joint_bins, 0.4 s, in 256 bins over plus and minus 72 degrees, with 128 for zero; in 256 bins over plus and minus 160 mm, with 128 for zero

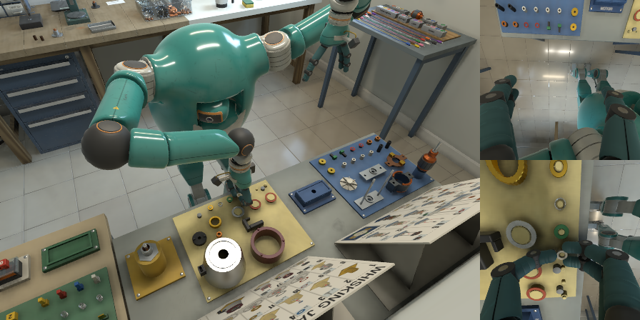R joints 120 51 -95 120 -88 70 94, 394 -55 4, 0 0 -100, -100 -1 0, 7, tips 0 -13 129, 12 11 130, -12 11 131. L joints 109 116 -36 134 -42 109 -31, 259 314 274, 0 0 -100, 0 -100 0, 126, tips 0 75 145, 12 -74 147, -12 -74 147. Torso joints 386. Base. Camera 849 -295 709, -61 32 -72, 46 89 1

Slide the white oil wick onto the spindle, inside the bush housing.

131 142 132 131 136 133 117 8 128 128 128 128 128 128 128 128 128 128 128 128 128 128 128 128 255 128 128 128 128 128 128 128 128 128 128 128 128 128
